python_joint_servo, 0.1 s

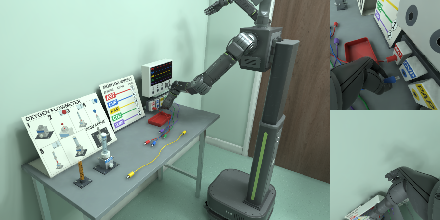R joints 120 67 -78 101 103 -66 107, 523 -225 710, 29 90 -34, 82 -41 -40, 81, tips 13 -10 103, 18 89 104, 3 90 105, -11 90 102, -24 88 86. L joints 32 26 -52 69 13 -66 151, 589 228 49, 54 -34 -77, 4 -91 42, 6, tips 13 -25 104, 13 -49 105, 5 -38 53, -9 -36 47, -18 -35 43. Torso joints 885. Base. Camera -407 1519 736, 55 -73 -40, -79 -61 1
right.servo_j([2.086, 1.168, -1.358, 1.770, 1.794, -1.158, 1.863])
right.gripper.move(0.081)
right.move_thumb(0.013, -0.010, 0.103)
right.move_index(0.018, 0.089, 0.104)
right.move_middle(0.003, 0.090, 0.105)
right.move_ring(-0.011, 0.090, 0.102)
right.move_little(-0.024, 0.088, 0.086)
left.servo_j([0.565, 0.457, -0.916, 1.205, 0.221, -1.148, 2.630])
left.gripper.move(0.006)
left.move_thumb(0.013, -0.025, 0.104)
left.move_index(0.013, -0.049, 0.105)
left.move_middle(0.005, -0.038, 0.053)
left.move_ring(-0.009, -0.036, 0.047)
left.move_little(-0.018, -0.035, 0.043)
torso.move(0.885)
base.move(0.000, 0.000, 0.000)

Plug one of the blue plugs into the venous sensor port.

left.servo_j([0.569, 0.452, -0.916, 1.190, 0.221, -1.140, 2.626])
left.gripper.move(0.000)
left.move_thumb(0.014, -0.040, 0.099)
left.move_index(0.016, -0.035, 0.100)
left.move_ring(-0.009, -0.035, 0.047)
